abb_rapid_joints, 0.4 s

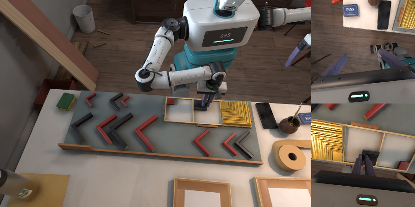R joints 84 35 -81 122 -92 97 -79, 354 -103 51, 1 1 -100, -24 -97 -1, 12. L joints 139 83 -104 124 116 -115 46, 292 365 212, 0 0 -100, 0 -100 0, 128. Torso joints 371. Base. Camera 871 -448 975, -52 8 -85, 17 99 -1
T_ROB_R: MoveAbsJ [84.1,34.7,-80.9,122.1,-91.7,97.0,-79.1], vmax, fine, tool0;
T_ROB_R: g_MoveTo 12.2;
T_ROB_L: MoveAbsJ [139.1,82.7,-104.1,123.9,115.9,-114.7,46.2], vmax, fine, tool0;
T_ROB_L: g_MoveTo 128.0;
Set_torso [371.4];
Set_base [0.0,0.0,0.0];

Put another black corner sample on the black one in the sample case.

T_ROB_R: MoveAbsJ [84.0,34.8,-80.8,121.9,-91.3,97.0,-79.4], vmax, fine, tool0;
T_ROB_R: g_MoveTo 28.6;
